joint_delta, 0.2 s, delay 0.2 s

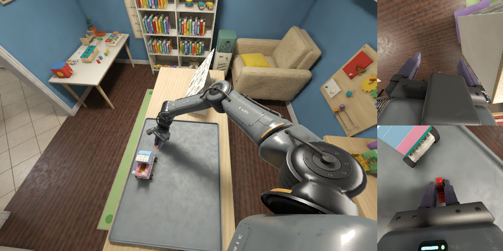R joints 71 37 -112 61 -37 25 -141, 565 -247 24, 6 48 -88, 99 -13 0, 24. L joints -12 110 -51 106 -25 5 101, 207 611 97, 0 0 -100, 0 -100 0, 94. Torso joints 557. Base. Head -55 58. Camera 200 -57 827, 31 -44 -85, -82 -58 0

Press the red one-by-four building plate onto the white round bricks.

R514523514545485465534540 B500500500
